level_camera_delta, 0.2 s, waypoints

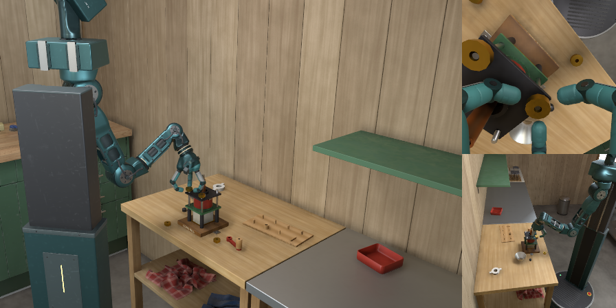R -152 764 1754, 0 100 0, -86 0 51, 46, tips 0 -31 136, 27 16 136, -27 16 136. Base. Camera 1766, 1 33 95, 100 -2 0

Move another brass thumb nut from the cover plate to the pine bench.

R500500500500500500490t500506500i496498500m504498500 B500500500
